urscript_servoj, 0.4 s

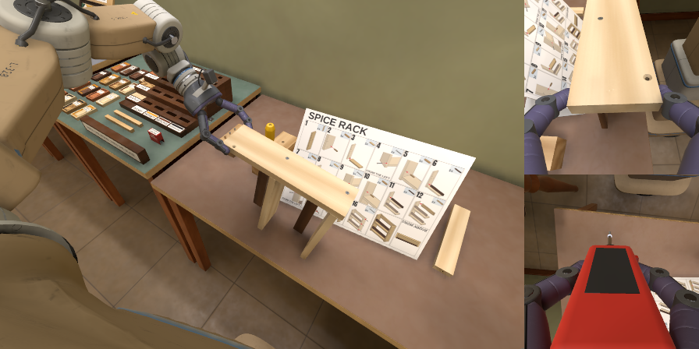R joints 126 38 -103 121 -84 28 80, 329 -255 352, 0 0 -100, -1 100 0, 34, tips 0 -27 145, 0 24 146. L joints 99 46 -118 51 -67 71 100, 447 328 295, -3 -80 -60, -100 4 0, 72, tips 0 47 145, 0 -42 146. Torso joints 587. Base. Camera 85 43 675, 57 35 -74, 52 -86 0
servoj([2.1913, 0.6697, -1.8045, 2.1067, -1.4656, 0.4879, 1.3979]) # right
rq_move(185) # right
set_thumb([0.000, -0.027, 0.145]) # right
set_index([0.000, 0.024, 0.146]) # right
servoj([1.7289, 0.8015, -2.0637, 0.8932, -1.1717, 1.2429, 1.7539]) # left
rq_move(109) # left
set_thumb([0.000, 0.047, 0.145]) # left
set_index([0.000, -0.042, 0.146]) # left
set_torso([0.587])
set_base([0.000, 0.000, 0.0000])

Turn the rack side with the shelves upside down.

servoj([2.1932, 0.6691, -1.8041, 2.1048, -1.4672, 0.4907, 1.3963]) # right
rq_move(216) # right
set_thumb([0.000, 0.012, 0.126]) # right
set_index([0.000, -0.028, 0.108]) # right
servoj([1.5972, 0.8367, -1.8259, 0.9877, -1.1767, 1.0527, 1.8113]) # left
rq_move(138) # left
set_thumb([0.000, 0.002, 0.132]) # left
set_index([0.000, 0.019, 0.117]) # left
set_base([0.000, 0.000, -0.0005])
